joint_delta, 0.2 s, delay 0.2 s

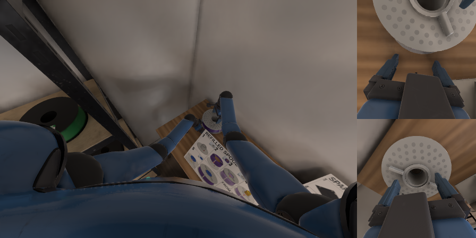R joints -2 39 50 0 -88 78, 651 -197 950, 0 0 -100, -97 -24 0, 94. L joints -26 24 56 18 -54 -37, 579 -88 876, 28 -41 -87, -83 -56 0, 92. Torso joints 817. Base. Camera 98 11 1728, 53 9 -85, 16 -99 0

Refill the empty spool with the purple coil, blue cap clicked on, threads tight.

R499502496499500015500 B500500500
